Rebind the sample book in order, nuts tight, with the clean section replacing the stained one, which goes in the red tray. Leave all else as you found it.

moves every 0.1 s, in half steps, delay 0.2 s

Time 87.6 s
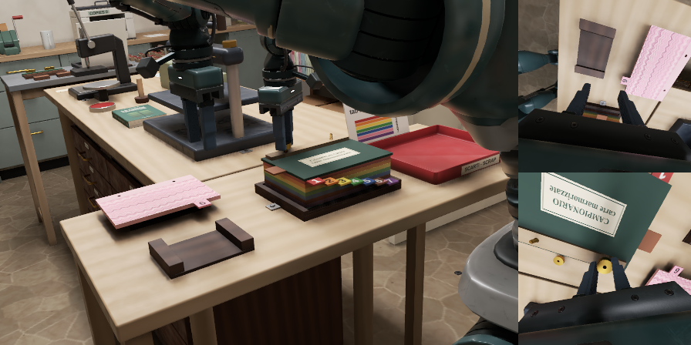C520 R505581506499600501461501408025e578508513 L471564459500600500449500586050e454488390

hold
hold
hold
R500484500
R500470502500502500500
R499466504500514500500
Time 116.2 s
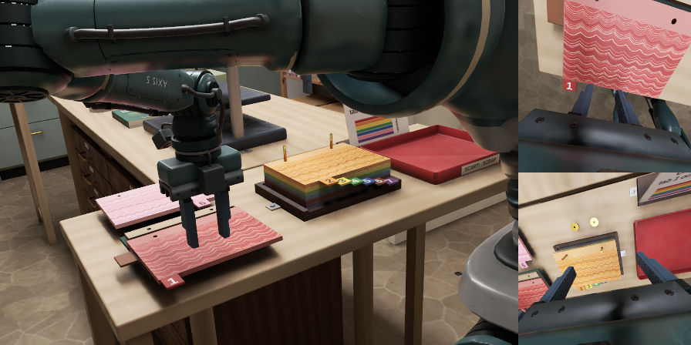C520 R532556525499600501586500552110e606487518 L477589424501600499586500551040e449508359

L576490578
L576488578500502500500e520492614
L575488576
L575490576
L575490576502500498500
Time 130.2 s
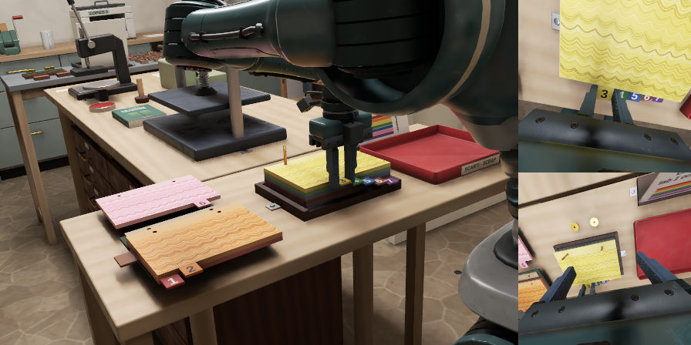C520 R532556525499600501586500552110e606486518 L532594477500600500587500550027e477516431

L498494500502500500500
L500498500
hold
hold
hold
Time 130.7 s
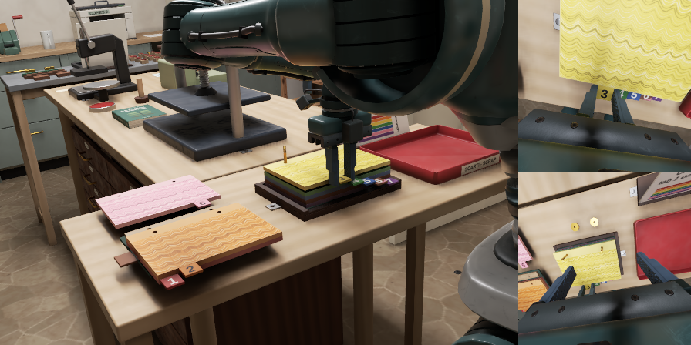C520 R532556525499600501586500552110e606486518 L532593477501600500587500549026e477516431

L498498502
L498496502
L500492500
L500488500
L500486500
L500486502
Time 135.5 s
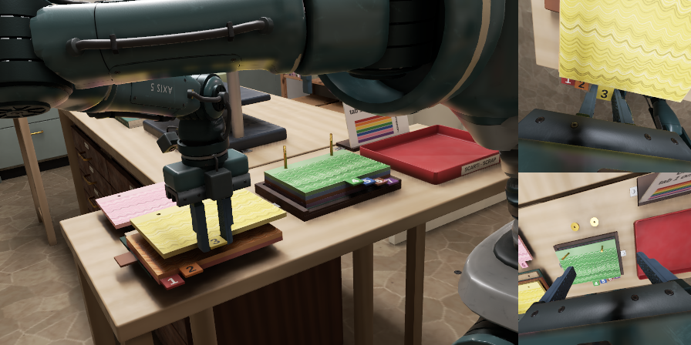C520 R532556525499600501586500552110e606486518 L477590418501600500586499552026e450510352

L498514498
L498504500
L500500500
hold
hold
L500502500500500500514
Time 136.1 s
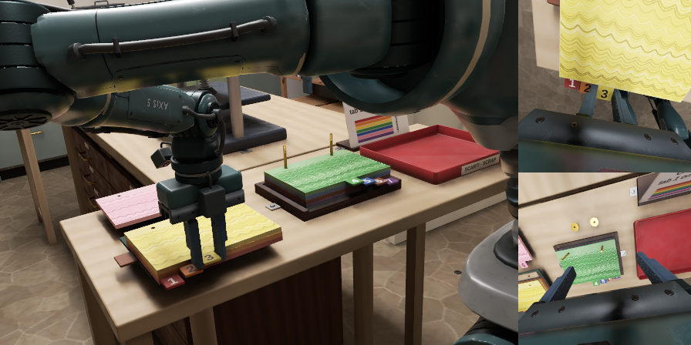C520 R532556525499600501586500552110e606486518 L475594416501600500586499552026e451512350

hold
hold
hold
L502492502
L505478503
L517466518e495484521
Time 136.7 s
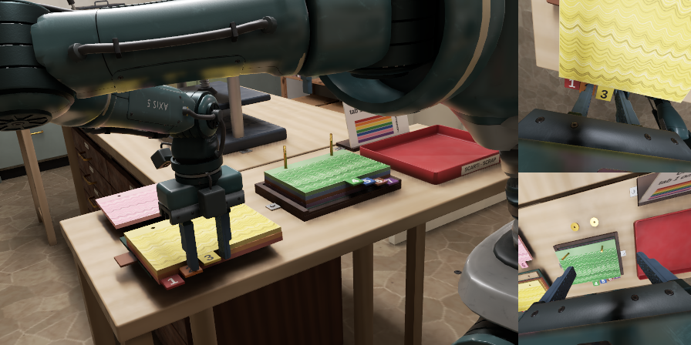C520 R532556525499600501586500552110e606486518 L475595416501600500586499552040e451512350

L538462541e489482554
L559470562e485482593
L571484573500502500500e487494611
L573494577e497500622
L575498576e507502624
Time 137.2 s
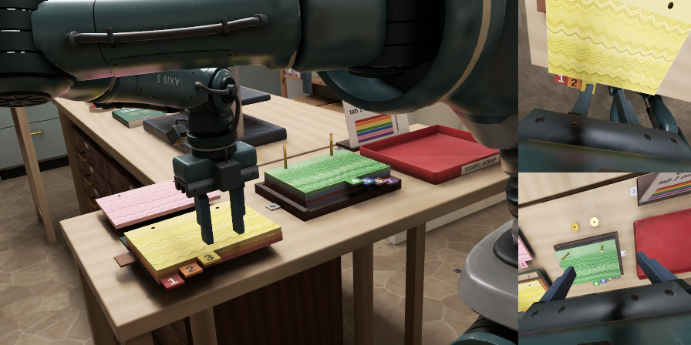C520 R532557525499600501586500552110e606486518 L482587423501600500586499552040e449508360

L575500576
L577498576
L575498576
L575498576
L575498576502502498500
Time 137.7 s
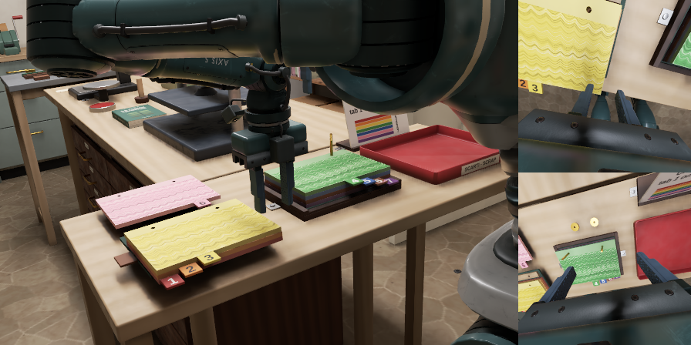C520 R532556525499600501586500552110e606486518 L502587443500600499586500551040e451509392

L575498574
L573498575
L573498575
L573498575
L572498571
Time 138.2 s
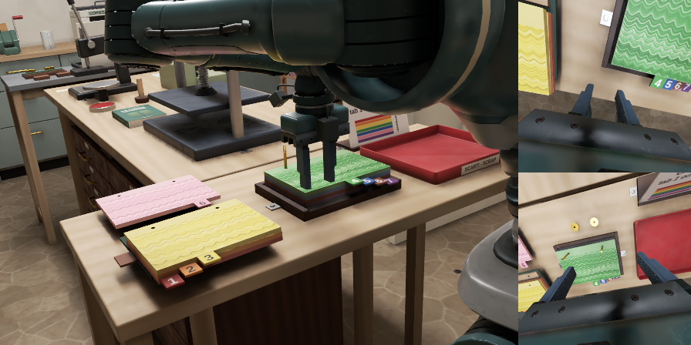C520 R532556525499600501586500552110e606486518 L521586463501600500586500550040e464512418

L561498560
L542498543502502500500
L524500525
hold
hold
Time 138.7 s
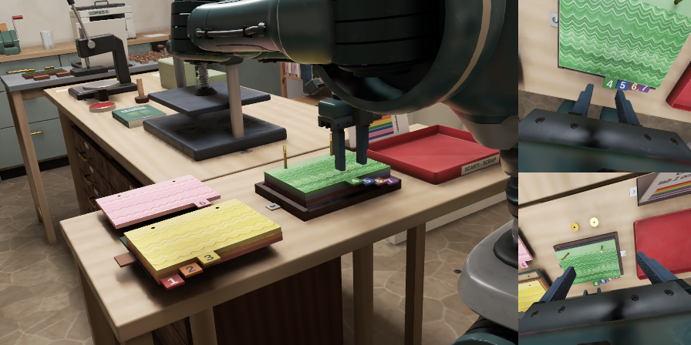C520 R532556525499600501586500552110e606486518 L537586480500600500587500550040e480515433

hold
hold
hold
L500512500
L500524500
L500536500
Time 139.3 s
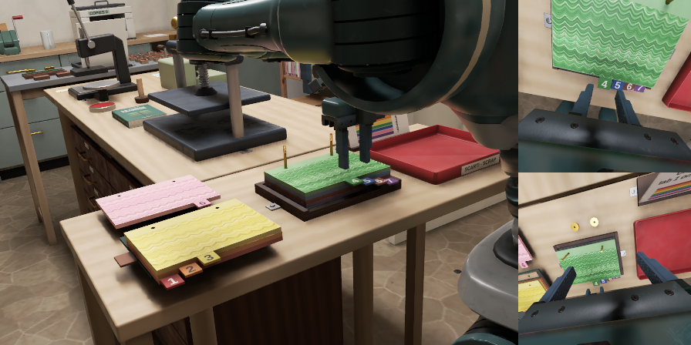C520 R532556525499600501586500552110e606486518 L538586481501600501587499549040e481515434

L498540502
L500536500
L500526500
L500514500
hold
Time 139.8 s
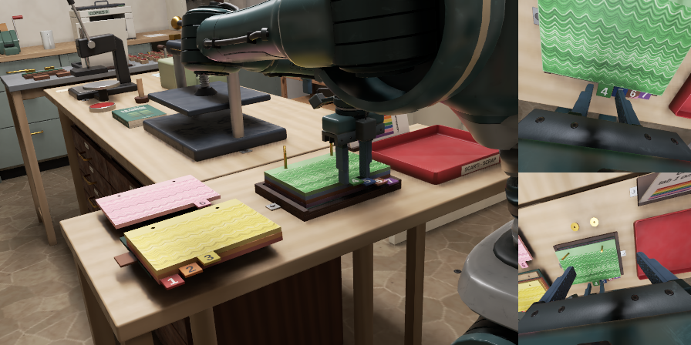C520 R532556525499600501586500552110e606486518 L538594481501600500587499549040e482519434

hold
L500500500498500500460
hold
hold
hold
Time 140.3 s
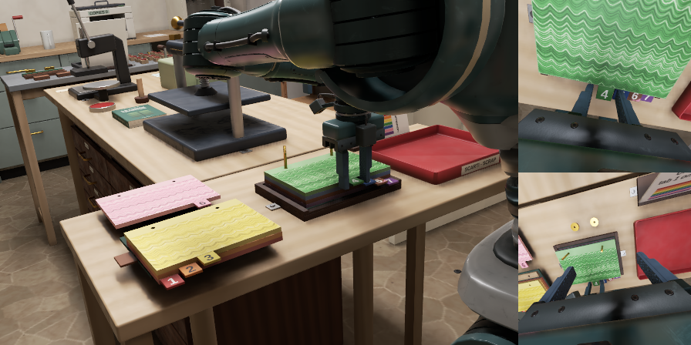C520 R532556525499600501586500552110e606486518 L538596481501600500587499549037e482520434

hold
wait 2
L500494500
L500490500
hold
hold
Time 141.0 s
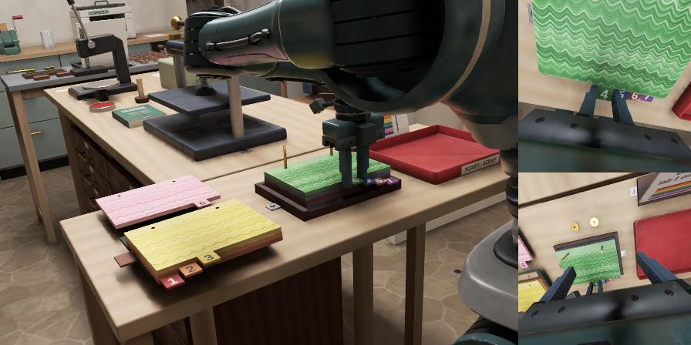C520 R532556525499600501586500552110e606486518 L538595481501600499587500549026e483520434

hold
L498498502
hold
L498496502
L500492500
L500488500
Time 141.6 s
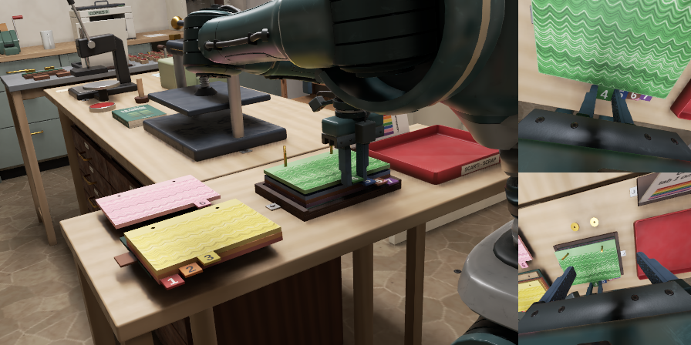C520 R532556525499600501586500552110e606486518 L538595481501600499587500549026e482520435

L500488500
L500488502
L500488502
L500486500
L500486500502500502500
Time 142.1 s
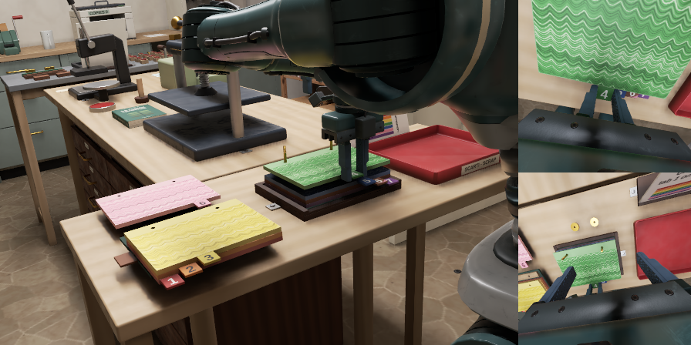C520 R532556525499600501586500552110e606486518 L538592481501600499587500549026e482519434

L500486500
L500486502e498486500
L500488500502500500500e498488500
L500488500e498488500
L500486500
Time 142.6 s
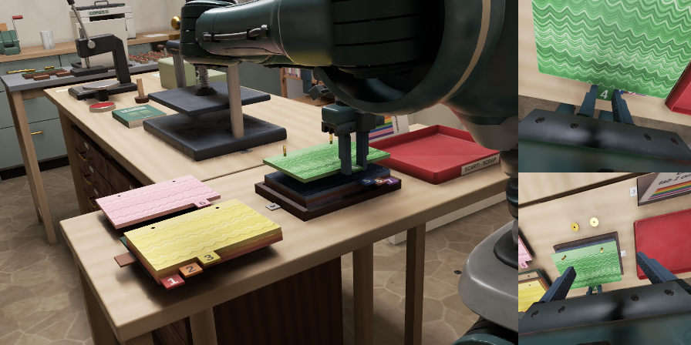C520 R532557525499600501586500552110e606486518 L538589481501600499587500549026e482516435

L500488500
L500486502
L500488500
L500488500
L498488500
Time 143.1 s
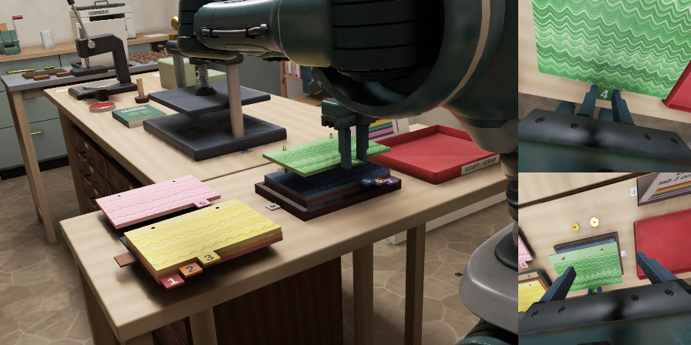C520 R532556525499600501586500552110e606487518 L538586481501600500587499549026e481514434

L500488500
L500488500
L500488500
L500486500
L500486500
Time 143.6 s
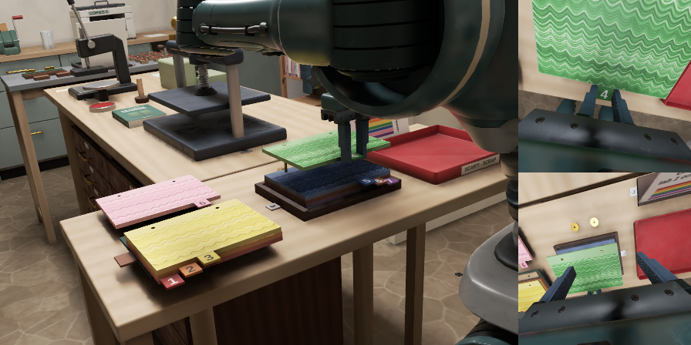C520 R532556525499600501586500552110e606487518 L538583481501600500587500549026e481513434

L500488502
L500488500
L500488500
L500490500
hold
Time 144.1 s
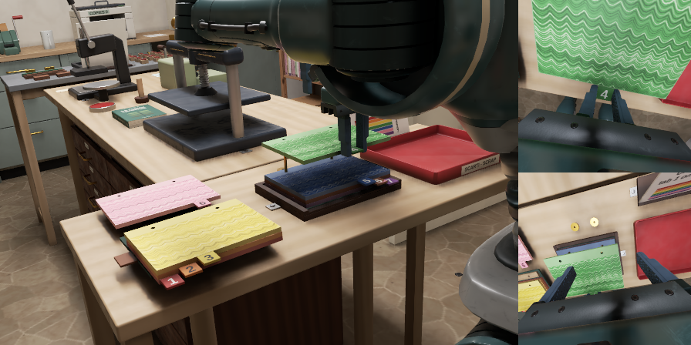C520 R532556525499600501586500552110e606487518 L538580481501600500587499549026e481511434

hold
hold
L493488493
L481480480
L458486457
L439500436
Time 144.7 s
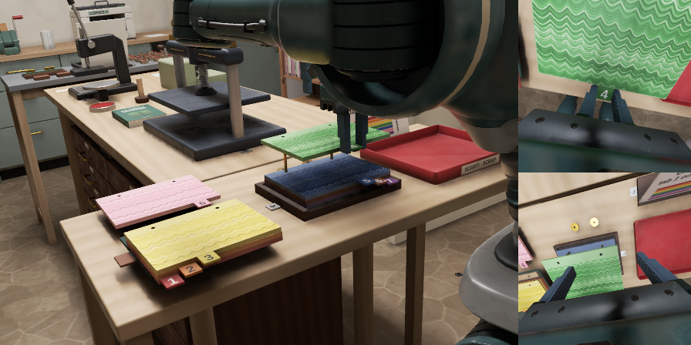C520 R532556525499600501586500552110e606487518 L537578480501600500587500549026e480510434

L426510421500498502500
L424514420
L424516420
L424516420
L424516418
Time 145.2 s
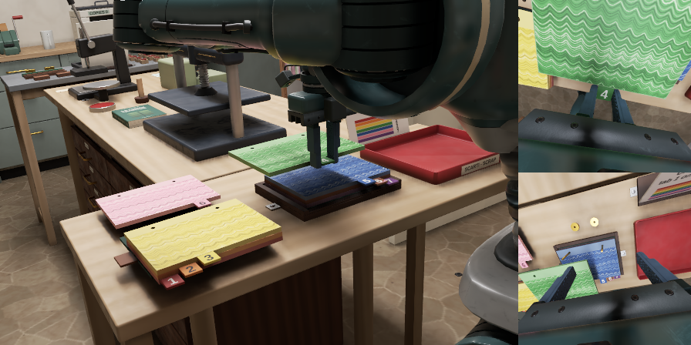C520 R532556525499600501586500552110e606487518 L521579462500600500586500550026e465508419

L424514418
L424514418500498502500e460498390
L424514420e468496383
L424514420e477496378
L424516420
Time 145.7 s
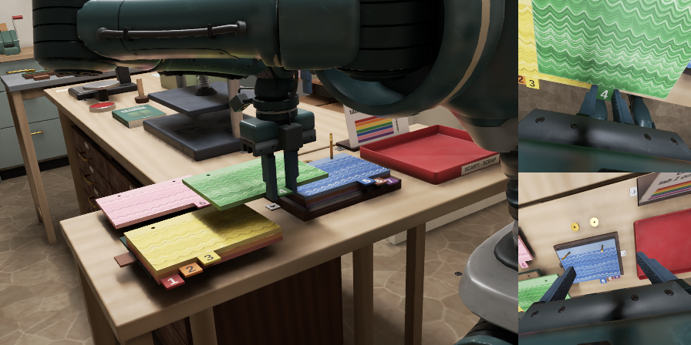C520 R532556525499600501586500552110e606487518 L501583441500600501586499551026e451509392

L431518427
L441520438498498500500
L459520455
L474520473
L488522488500500502500
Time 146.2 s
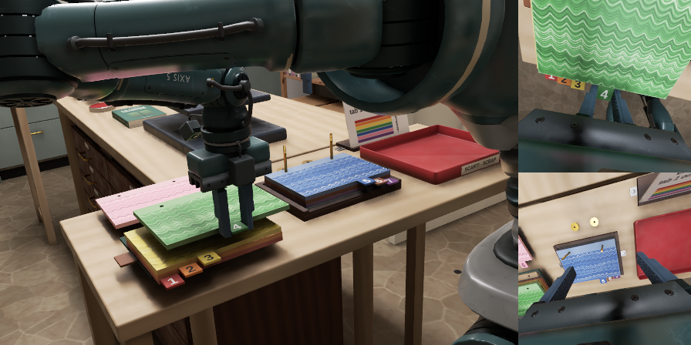C520 R532556525499600501586500552110e606486518 L484588422501600500586499552026e449510362

L493522495
L498514498
hold
hold
L500500500500500500514
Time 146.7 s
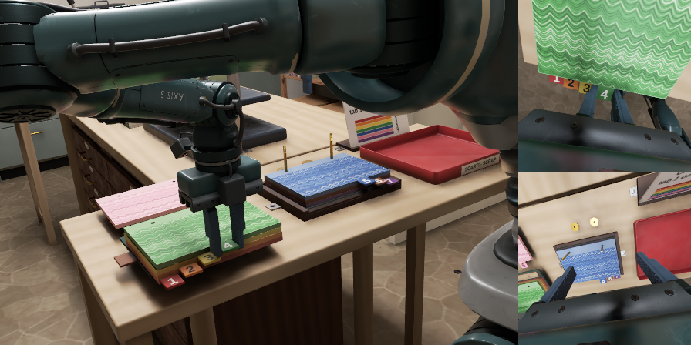C520 R532556525499600501586500552110e606486518 L482593420501600500586499552026e449512357

hold
hold
hold
L500498500
L502486502
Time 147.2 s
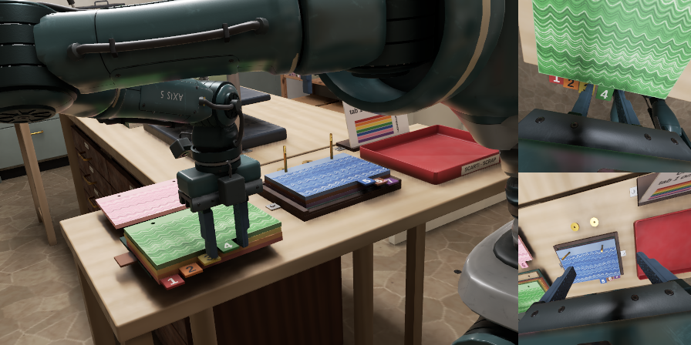C520 R532556525499600501586500552110e606486518 L482593420501600500586499552040e449512357

L507472509
L528466530
Re500502500 L552468553e491484582
L566480567e495488612
L571494575e503498621
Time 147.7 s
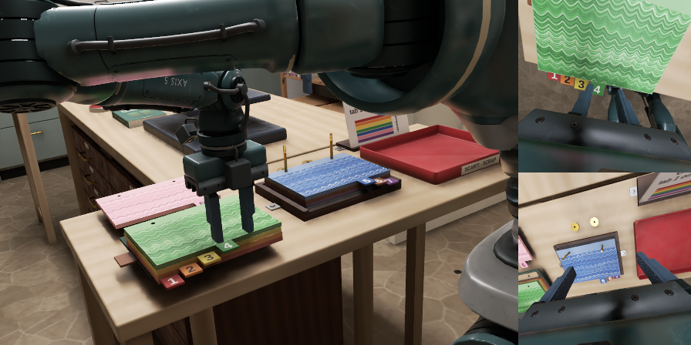C520 R532556525499600501586500552110e606486518 L486587424501600500586499552040e449511360

L575502576502502500500e513508623
L577504576e525512620
L575504576e532510613
L575502576
L575502576
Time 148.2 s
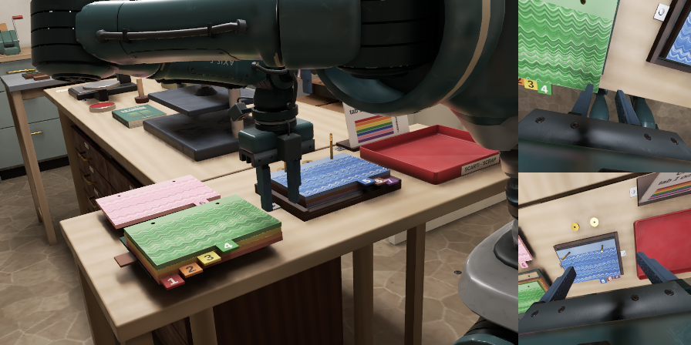C520 R532556525499600501586500552110e606486518 L504586443500600500586500551040e451510391

L575504574
L575502574
L575502574500502498500
L575502576
L573504575
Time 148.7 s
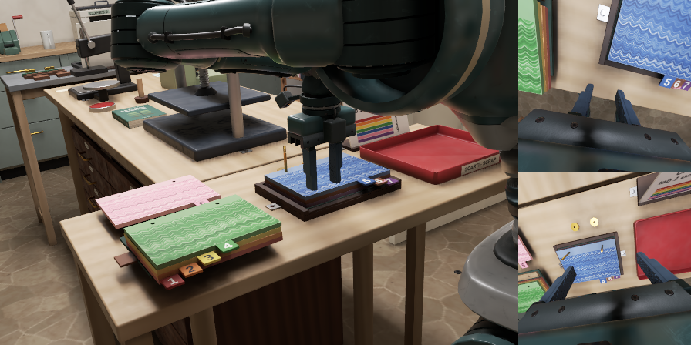C520 R532556525499600501586500552110e606486518 L524587463500600500586500551040e463514417

L571504573
L566502567
L552500551
L533500534
L514502516
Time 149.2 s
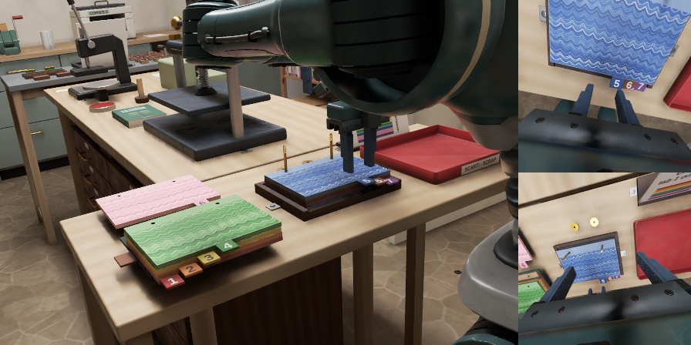C520 R532556525499600501586500552110e606486518 L542588482500600499587500550040e482517435

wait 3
L500500500
hold
hold
L500512500
L500524500
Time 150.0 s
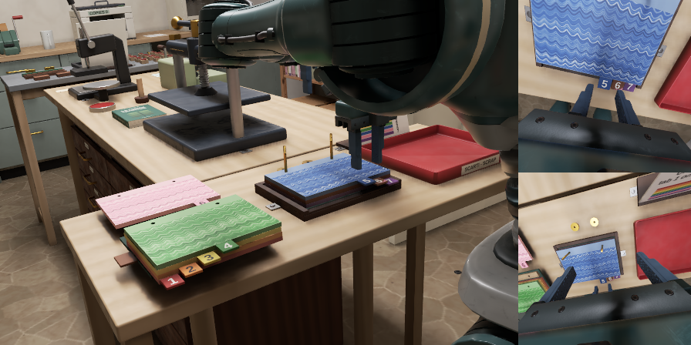C520 R532556525499600501586500552110e606486518 L545588485500600500587500550040e488518438

L500536500
L500538502
L500536500
L500526500
L500514500
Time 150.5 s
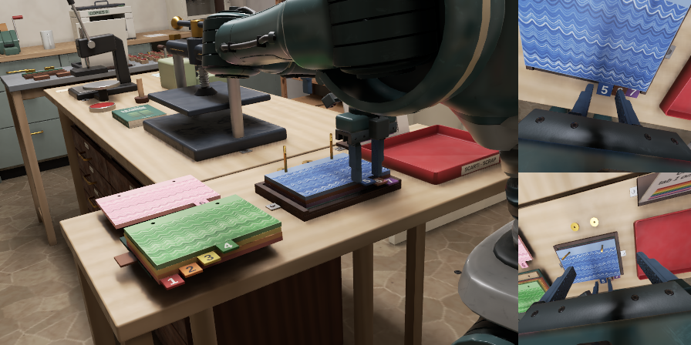C520 R532556525499600501586500552110e606486518 L545595485500600500587500550040e489521438

hold
hold
L500500500500500500460
hold
hold
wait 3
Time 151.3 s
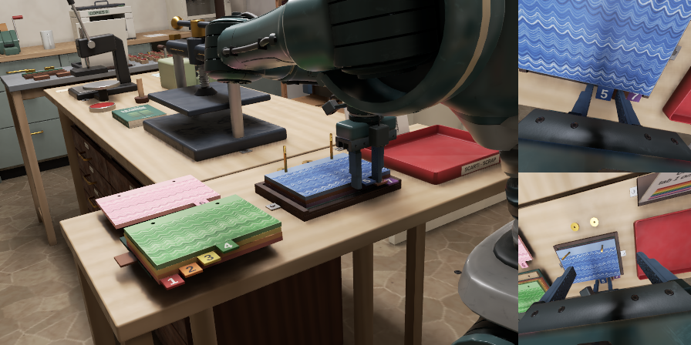C520 R532556525499600501586500552110e606486518 L545598485501600500587500550036e489523438

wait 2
L500498500
L500494500
L498490500
hold
L500496500
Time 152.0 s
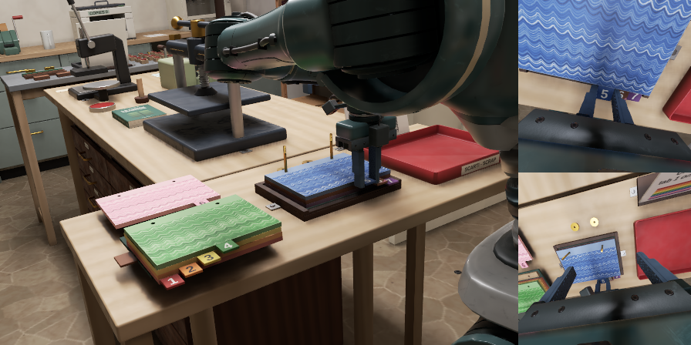C520 R532556525499600501586500552110e606486518 L545598485501600500587500550026e489523438

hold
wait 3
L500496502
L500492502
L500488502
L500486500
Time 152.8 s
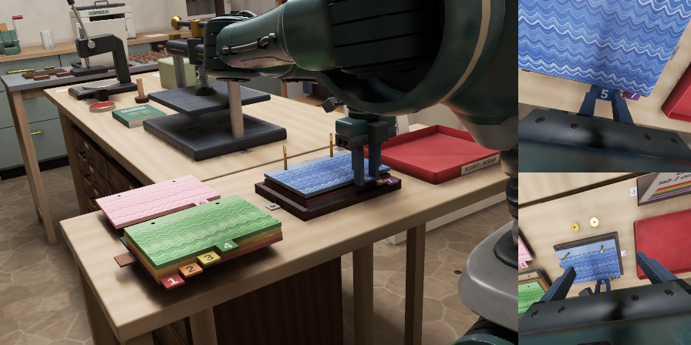C520 R532556525499600501586500552110e606486518 L545596485501600500587499550026e489522438

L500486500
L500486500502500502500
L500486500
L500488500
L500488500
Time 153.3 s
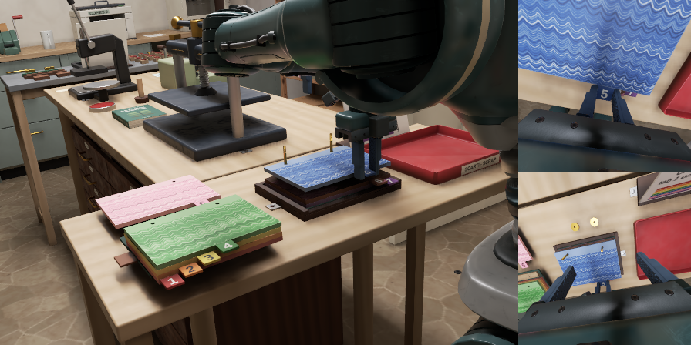C520 R532556525499600501586500552110e606486518 L545593485501600500587499550026e488521438

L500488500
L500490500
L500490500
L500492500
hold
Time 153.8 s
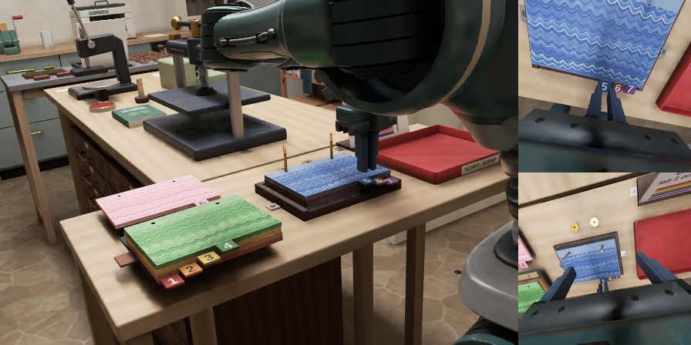C520 R532556525499600501586500552110e606486518 L545590485500600501587500550007e488519438

hold
L500494500500500500540
L500490498
L500490498
hold
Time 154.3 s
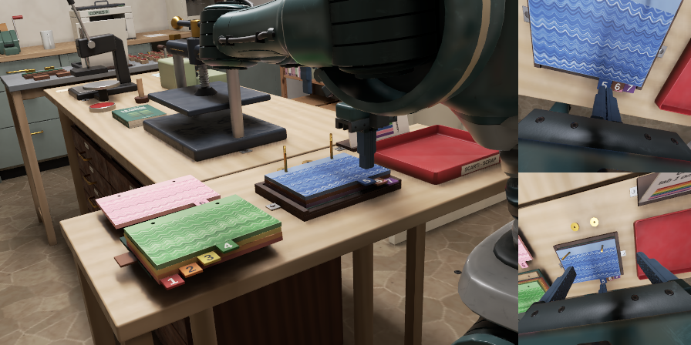C520 R532556525499600501586500552110e606486518 L545589485500600501587500550005e488518438

hold
hold
hold
hold
hold
